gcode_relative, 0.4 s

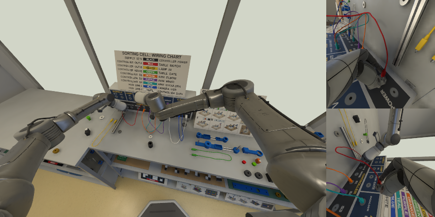R 707 107 1032, 75 -10 -65, 25 96 14, 0, tips 17 38 134, 18 58 135, 7 48 68, -11 46 60. L 818 300 867, 74 4 -67, 26 90 34, 7, tips 16 -34 134, 17 -67 136, 7 -47 71, -11 -45 64. Base. Camera 140 -1 1500, 72 -3 -70, -3 -100 0

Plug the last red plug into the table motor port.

T2 G91 G1 X-5.1 Y1.3 Z-2.7 A-0.1 B0.1 C0.5 S4.5
T2 M100 (thumb) 1.2 -3.3 0.1
T2 M100 (index) 0.0 2.3 0.9
T2 M100 (middle) 0.1 0.8 8.2
T2 M100 (ring) 0.1 -0.1 4.7
